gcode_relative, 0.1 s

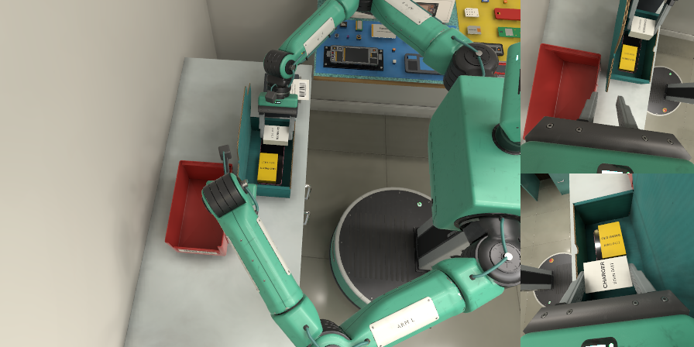R 566 -129 70, -1 62 -78, 100 0 -1, 74. L 647 110 196, 1 -39 -92, -100 -1 -1, 34. Base. Camera 526 465 1151, 6 -39 -92, -99 -10 -3

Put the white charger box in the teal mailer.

T1 G91 G1 X0.0 Y0.4 Z-8.5 A0.0 B0.0 C0.0 S71.6
T2 G91 G1 X0.4 Y0.1 Z-0.2
